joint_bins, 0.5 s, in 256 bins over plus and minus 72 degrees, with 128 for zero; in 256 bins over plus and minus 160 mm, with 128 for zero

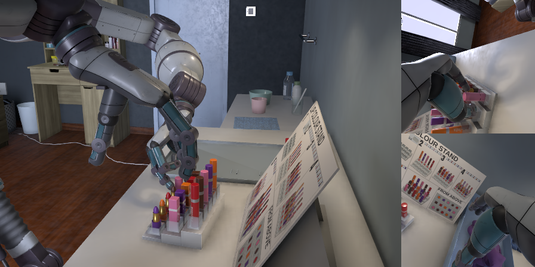R joints 106 76 -85 136 -127 72 -114, 581 -280 253, 0 0 -100, 100 0 0, 119, tips 21 -14 152, 30 130 154, 6 130 155. L joints 90 58 -95 121 99 -30 -92, 536 61 69, 46 -35 -81, 56 82 -4, 19, tips 22 -31 153, 23 -86 155, 8 -54 93. Torso joints 476. Base. Camera 793 -796 462, -22 93 -30, 97 23 0

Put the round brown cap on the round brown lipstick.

128 128 128 128 128 128 128 255 128 128 128 128 128 128 128 128 128 130 130 130 131 129 125 131 41 128 128 128 128 128 128 128 128 128 128 128 128 128
